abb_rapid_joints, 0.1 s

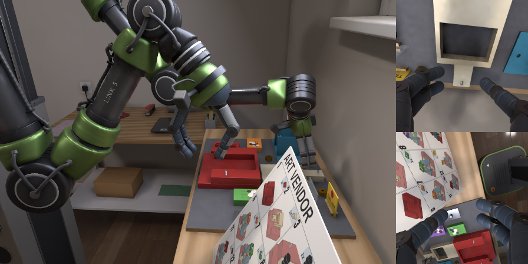R joints -15 4 142 -18 -108 -164, 430 -161 277, 0 0 -100, -98 21 0, 39, tips 0 -28 146, 12 27 147, -12 27 147. L joints -12 33 62 -42 -92 -76, 694 173 86, 21 0 -98, 0 100 0, 49, tips 0 34 146, 12 -32 147, -12 -32 147. Torso joints 730. Base. Camera 482 -620 506, -12 91 -39, 99 11 -5
T_ROB_R: MoveAbsJ [-15.0,3.8,141.7,-18.0,-107.8,-164.2], vmax, fine, tool0;
T_ROB_R: g_MoveTo 38.6;
T_ROB_R: Set_thumb [0.0,-28.3,145.6];
T_ROB_R: Set_index [11.5,27.4,146.5];
T_ROB_R: Set_middle [-11.5,27.4,146.5];
T_ROB_L: MoveAbsJ [-11.9,32.6,61.8,-41.6,-92.0,-76.0], vmax, fine, tool0;
T_ROB_L: g_MoveTo 48.7;
T_ROB_L: Set_thumb [0.0,33.6,145.7];
T_ROB_L: Set_index [11.5,-32.2,146.7];
T_ROB_L: Set_middle [-11.5,-32.2,146.7];
Set_torso [730.2];
Set_base [0.0,0.0,0.0];

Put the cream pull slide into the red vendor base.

T_ROB_R: MoveAbsJ [-15.0,3.8,141.6,-18.0,-107.8,-164.1], vmax, fine, tool0;
T_ROB_R: g_MoveTo 38.5;
T_ROB_R: Set_thumb [0.0,-28.6,145.7];
T_ROB_R: Set_index [11.5,27.5,147.1];
T_ROB_R: Set_middle [-11.5,27.5,147.1];
T_ROB_L: MoveAbsJ [-11.1,39.6,43.8,-41.9,-83.0,-69.7], vmax, fine, tool0;
T_ROB_L: g_MoveTo 49.0;
T_ROB_L: Set_thumb [0.0,33.6,146.1];
T_ROB_L: Set_index [11.5,-32.6,146.8];
T_ROB_L: Set_middle [-11.5,-32.6,146.8];
